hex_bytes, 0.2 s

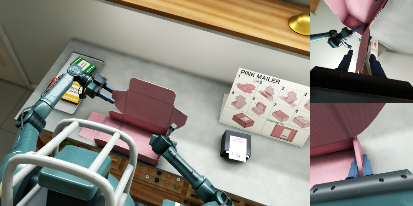R 129 1143 532, 17 87 47, 94 0 -34, 9. L -109 1021 688, 87 27 -41, 32 30 90, 46. Base. Camera 1186, 6 84 55, 100 -7 0

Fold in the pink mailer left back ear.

800800800800800800FFF8607C86807FAA6C7E695C800800800
